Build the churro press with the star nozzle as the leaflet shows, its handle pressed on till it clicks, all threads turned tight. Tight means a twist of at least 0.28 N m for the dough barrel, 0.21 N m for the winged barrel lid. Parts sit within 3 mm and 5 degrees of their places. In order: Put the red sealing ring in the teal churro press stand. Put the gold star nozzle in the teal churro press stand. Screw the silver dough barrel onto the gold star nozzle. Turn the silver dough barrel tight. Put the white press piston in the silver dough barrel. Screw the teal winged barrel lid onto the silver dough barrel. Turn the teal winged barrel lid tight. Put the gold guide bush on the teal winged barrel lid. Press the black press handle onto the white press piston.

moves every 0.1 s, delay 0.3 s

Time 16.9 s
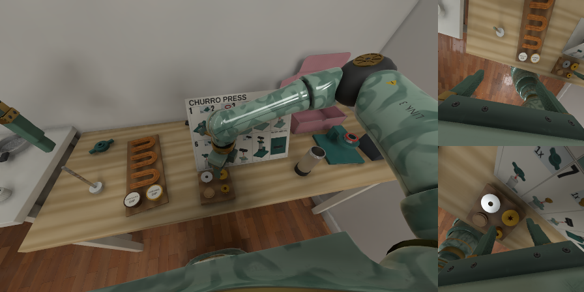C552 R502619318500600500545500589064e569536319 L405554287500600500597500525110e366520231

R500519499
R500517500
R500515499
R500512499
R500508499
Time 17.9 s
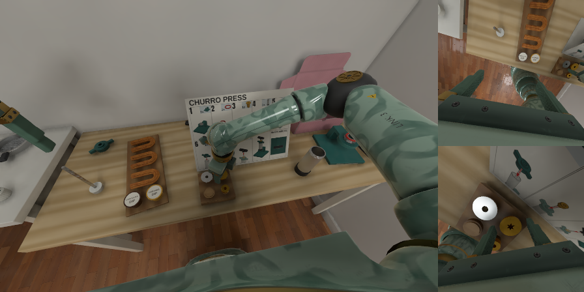C552 R502630318500600500545500589064e568543319 L405554287500600500597500525110e366520231

R500499499500500500476
hold
hold
hold
R501492500
R500480500500500500495
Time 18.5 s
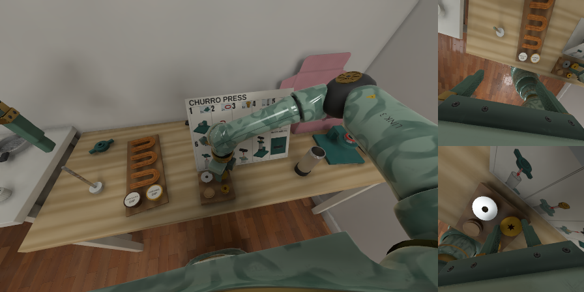C552 R502630318500600500545500589044e567544319 L405554287500600500597500525110e366520231

R501467501
R504458501
R515453505
R529454511
R542458516
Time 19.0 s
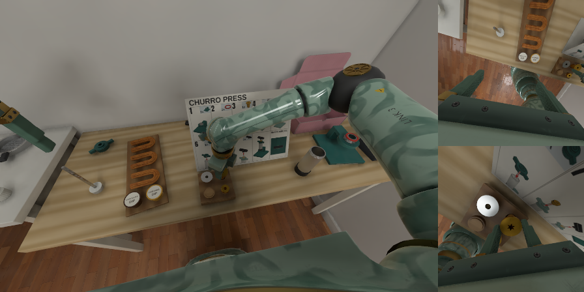C552 R502623318500600500545500589044e569539319 L405554287500600500597500525110e366520231

R549462519
R553466521
R555471522
R557475521
R559479521
